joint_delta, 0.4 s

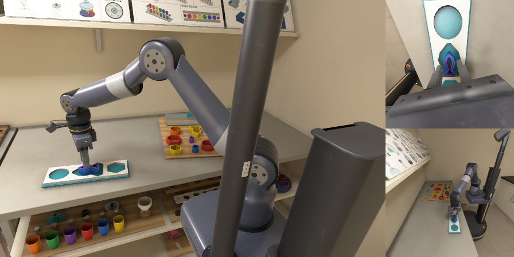R joints -50 54 61 0 66 -50, 431 435 60, 1 0 -100, 99 16 1, 36. Torso joints 514. Base. Camera -360 388 558, 82 -37 -44, -38 -92 7

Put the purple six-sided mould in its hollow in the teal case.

R576428619499453550500 B500500500
